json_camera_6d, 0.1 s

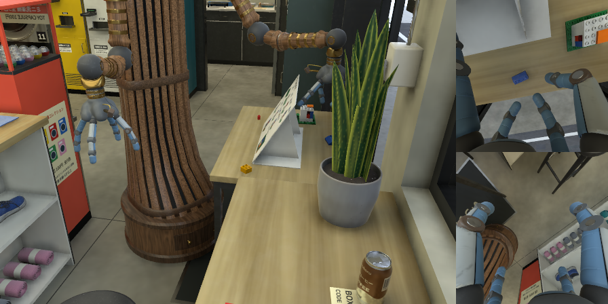R -432 -18 1344, 7 93 36, -99 2 12, 195, tips 0 -110 179, 109 0 179, 0 109 179, -109 0 179. L 451 -214 1684, 2 88 47, -38 -42 82, 80, tips 0 50 179, 153 0 151, 0 -50 179, -15 0 178. Base. Camera 1487, 0 -89 -45
{"right": {"position": [-0.432, -0.018, 1.344], "rotation": [-0.106, 0.370, -0.923, -0.992, 0.024, 0.123], "gripper": 0.195, "thumb": [0.000, -0.110, 0.179], "index": [0.109, 0.000, 0.179], "middle": [0.000, 0.109, 0.179], "ring": [-0.109, 0.000, 0.179]}, "left": {"position": [0.451, -0.214, 1.684], "rotation": [-0.926, 0.196, -0.322, -0.376, -0.424, 0.824], "gripper": 0.080, "thumb": [0.000, 0.050, 0.179], "index": [0.153, 0.000, 0.151], "middle": [0.000, -0.050, 0.179], "ring": [-0.015, 0.000, 0.178]}, "base": [0.000, 0.000, 0.000]}

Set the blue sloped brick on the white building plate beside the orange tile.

{"right": {"position": [-0.432, -0.018, 1.344], "rotation": [-0.106, 0.370, -0.923, -0.992, 0.025, 0.124], "gripper": 0.195, "thumb": [0.000, -0.110, 0.179], "index": [0.109, 0.000, 0.179], "middle": [0.000, 0.109, 0.179], "ring": [-0.109, 0.000, 0.179]}, "left": {"position": [0.455, -0.183, 1.673], "rotation": [-0.967, 0.146, -0.208, -0.252, -0.434, 0.865], "gripper": 0.080, "thumb": [0.000, 0.050, 0.179], "index": [0.154, 0.000, 0.150], "middle": [0.000, -0.050, 0.178], "ring": [-0.002, 0.000, 0.171]}, "base": [0.000, 0.000, 0.000]}
